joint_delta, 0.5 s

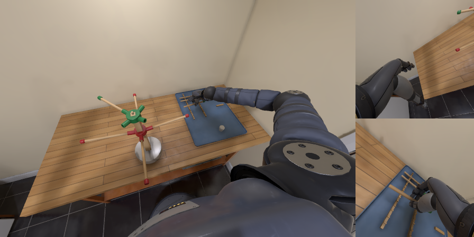R joints 60 62 -83 88 37 -39 57, 612 -393 82, 10 -4 -99, 99 -10 11, 5, tips 14 36 125, 22 57 125, 4 57 123, -10 40 66, -22 39 60. L joints 75 105 -51 127 93 -74 26, 380 419 394, 0 0 -100, -100 0 0, 96, tips 15 12 123, 21 -106 124, 4 -106 125, -13 -107 122, -28 -104 102. Torso joints 761. Base. Camera 119 -32 666, 56 -26 -78, -42 -91 0

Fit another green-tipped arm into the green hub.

R647457477587686290323495t500510497i499495498m500495498r500500500l501500499 L500500499500500501500500 B500500500
